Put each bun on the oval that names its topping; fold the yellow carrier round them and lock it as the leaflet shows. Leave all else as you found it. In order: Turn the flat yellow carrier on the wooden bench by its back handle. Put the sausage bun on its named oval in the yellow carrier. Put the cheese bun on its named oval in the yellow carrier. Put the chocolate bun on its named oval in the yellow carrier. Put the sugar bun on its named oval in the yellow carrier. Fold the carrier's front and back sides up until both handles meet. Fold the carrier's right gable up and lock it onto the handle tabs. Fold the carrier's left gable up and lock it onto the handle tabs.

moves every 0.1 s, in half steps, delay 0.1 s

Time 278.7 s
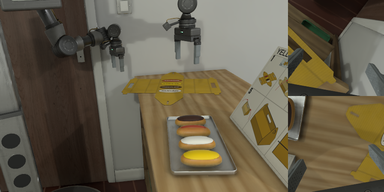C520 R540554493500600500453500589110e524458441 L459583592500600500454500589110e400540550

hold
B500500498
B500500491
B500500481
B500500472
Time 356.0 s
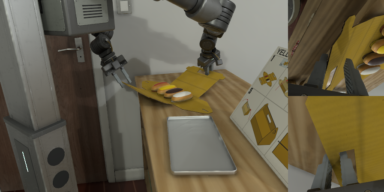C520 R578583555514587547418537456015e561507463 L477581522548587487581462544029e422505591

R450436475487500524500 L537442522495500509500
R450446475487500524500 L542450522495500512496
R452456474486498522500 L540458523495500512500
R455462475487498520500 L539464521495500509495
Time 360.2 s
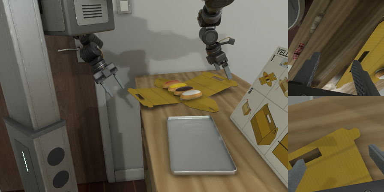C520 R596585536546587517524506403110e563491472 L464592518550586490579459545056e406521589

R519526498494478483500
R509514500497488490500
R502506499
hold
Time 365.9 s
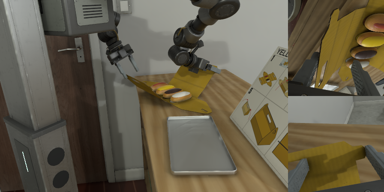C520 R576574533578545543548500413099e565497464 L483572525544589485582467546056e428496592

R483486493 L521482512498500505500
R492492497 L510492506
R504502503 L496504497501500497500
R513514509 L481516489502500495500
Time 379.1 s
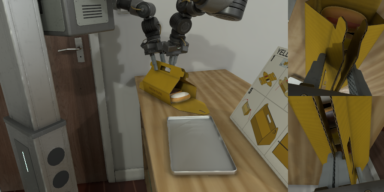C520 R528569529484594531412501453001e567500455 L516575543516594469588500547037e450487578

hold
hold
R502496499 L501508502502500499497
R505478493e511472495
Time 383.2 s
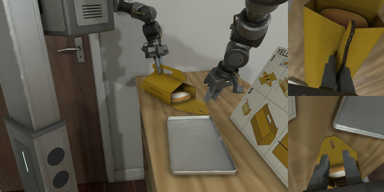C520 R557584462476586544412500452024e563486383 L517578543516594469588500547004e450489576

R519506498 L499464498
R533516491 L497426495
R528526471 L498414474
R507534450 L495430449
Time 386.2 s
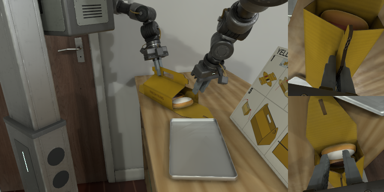C520 R549579467476587544412500452024e564485384 L516578530518593468588500548006e451492575

R546512435
R542510444
R530508461
R516504479
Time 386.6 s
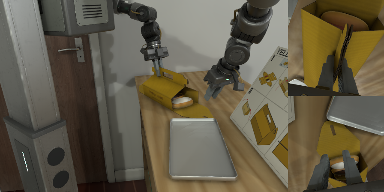C520 R557581456476587544412500452024e562482379 L516578530516594470588500548010e452491574

hold
R502500499
L500506500500500500491
hold
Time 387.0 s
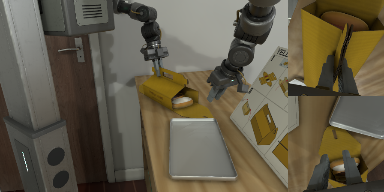C520 R557582455476587544412500452024e561481378 L516578530516594470588500548010e452491574

hold
hold
L498504501
R502502499 L497502508
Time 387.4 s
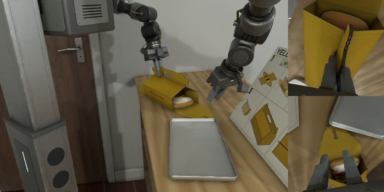C520 R557582455476587544412500452024e561481378 L516578530516594470588500548004e452491574

R505506497 L495498518
R507510497 L493490530
R507512497 L491478536
R507514497 L490456534
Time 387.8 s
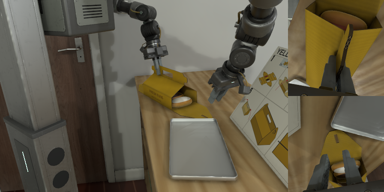C520 R559583455476587544412500453024e561482378 L515576534516594470588500548004e450489577

R505518497 L493434526
R503524501 L495426513
R497530504 L500432504
R497532504 L500446500
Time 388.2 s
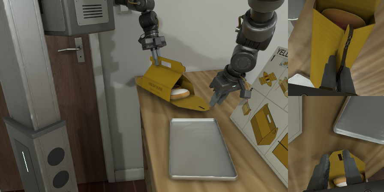C520 R559588455476587544412500452024e562485380 L514563537516594470588500548004e448481580

R495530504 L500460500
R497520504 L498476501
L498490501
hold
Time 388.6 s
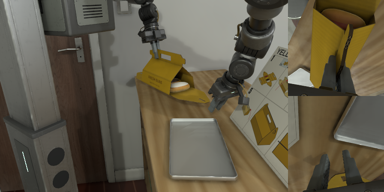C520 R559592455476587544412500452024e563487382 L514558537516594470588500548004e448478581

R498498501
hold
R495506507
R485518520
R476524534
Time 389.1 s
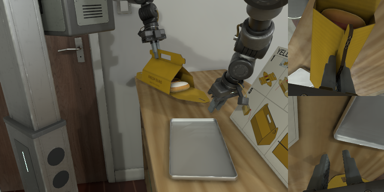C520 R558593457476587544412500452024e563489383 L514558537516594470588500548004e448478581

R475518541e510522529
R479496535e510504520 L500508500
R486468522 L500524500
R487452515 L499542498e500524496
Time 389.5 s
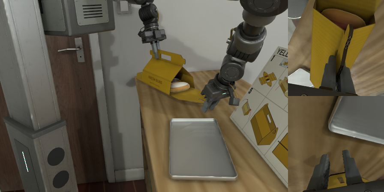C520 R554593463476587544412500453024e564490387 L514560538516594470588500548004e448479581

R482450522 L499554498e504532494
R476454534 L499562498496500497500e504538494
R472458547 L500564500e501544493
R469462555 L500558500
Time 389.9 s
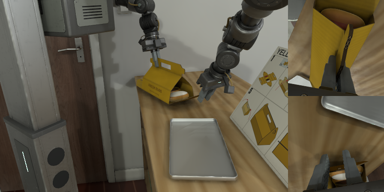C520 R550584469476587544412500453024e565488387 L514572537516594469588500547004e448486579

R465464557 L500546500
R472472543 L498530501
hold
R496498506
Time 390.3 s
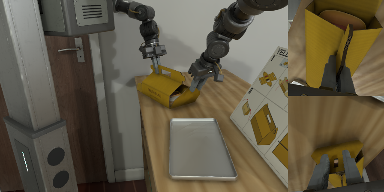C520 R545578477476587544412500453024e567489392 L514578537517594470588500547004e449490578

hold
hold
R494490519500500500496
R486480536
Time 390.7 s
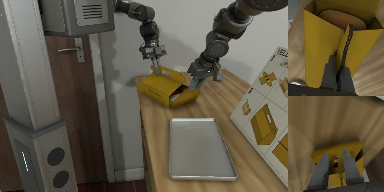C520 R545578478476587544412500453024e567489393 L514578537517594470588500547004e448490578

R480476550
R479478548
R479484544
R481490538
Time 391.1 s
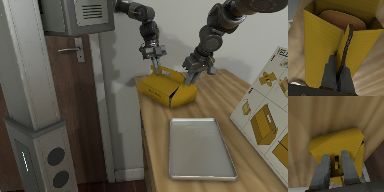C520 R541574487476587544412500453020e570491400 L514578537517594470588500547004e449490578

R483494533
R486496527
R489498523
R491500518
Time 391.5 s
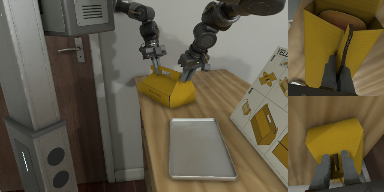C520 R538573492476587544412500453020e571493405 L514578537517594470588500547004e449490578

R495500512
R496500506
R501500502
R502500499 L500504500
R503500496
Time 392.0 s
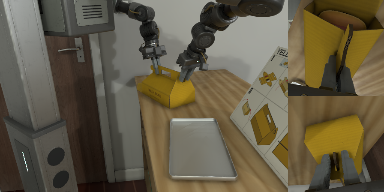C520 R537573493476587544412500453020e571493407 L514578537517594470588500547004e449490578

R504500494
hold
hold
hold
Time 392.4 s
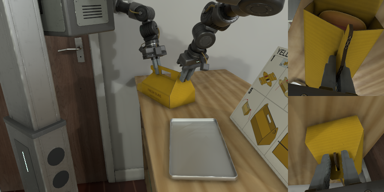C520 R538573492476587544412500453020e571493406 L514578537517594470588500547004e449490578

L501500502
hold
hold
hold
R500500500
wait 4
R503488492500500500516 L500500500500500500520
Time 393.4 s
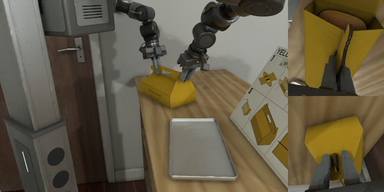C520 R538573492476587544412500453020e571493406 L514578537517594470588500547004e449490578

R506472486
R505444488
R499424498 L495498503
R486428522491500495500 L482490522497500499500
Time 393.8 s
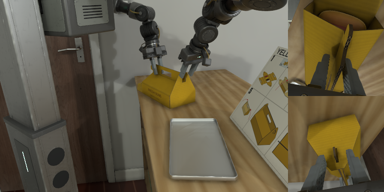C520 R539564491476587544412500453036e571488403 L514578537517594470588500547024e449490578

R475452545480500490500 L468482549492500497500
R465482570476500487500 L455486577488500495500
R458504583479500488500 L451494595486500494500
R459518580482500491500e499504654 L446500600485500492500
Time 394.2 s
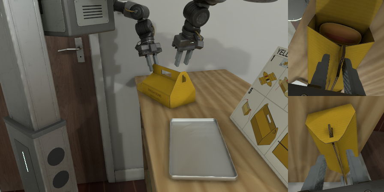C520 R533559502482593533412500453036e575487427 L507575550519591464588500548024e437489588

R464518564485500492500e490502631 L450502593488500493500
R478512537490500494500 L451508586503500501500
R489504514 L455516582515502508500
R500502500 L460524577524500513500
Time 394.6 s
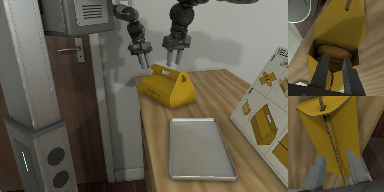C520 R528561511486596526412500453036e573488445 L497577568520591463588500547024e427488595

L462532572527500514500
L466530563528500516500
L471526554527500514500e519486493
L484516530518500509500
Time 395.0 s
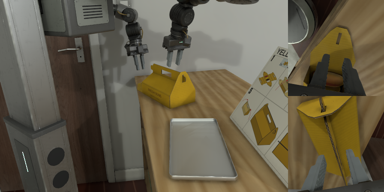C520 R528561511486596526412500453036e573488445 L490582580511597480588500547024e428486594

L493506512
hold
hold
hold
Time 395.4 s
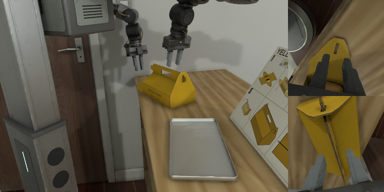C520 R528561510486596526412500453036e573488445 L490583582509598483588500547024e429485594

R498530501
R498560501
R499574498 L500500500
R502560499
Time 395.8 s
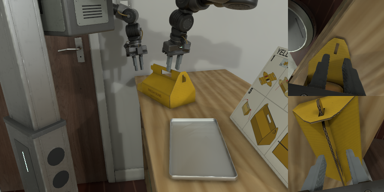C520 R528570511486596526412500453036e572494444 L489583582509598483588500547024e429485594

R502536499
hold
hold
R500498500500500500464
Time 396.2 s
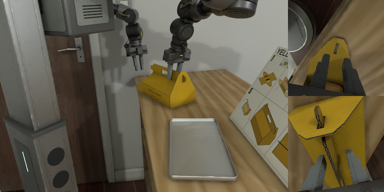C520 R528575511486596526412500453036e571497443 L489583582509598483588500547024e429485594

R500500500
R500500500
hold
hold
